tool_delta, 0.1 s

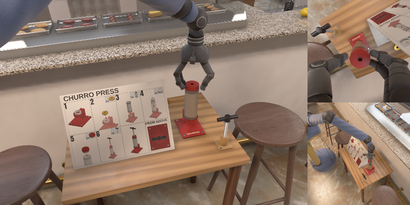R 136 515 850, -1 100 -1, -95 -1 31, 59, tips 0 -41 177, 15 40 178, -15 40 178. Base. Camera 758, -3 57 82, 100 5 0

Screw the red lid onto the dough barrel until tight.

R500501500500499500501t500500500i500499500m500500500 B500500500
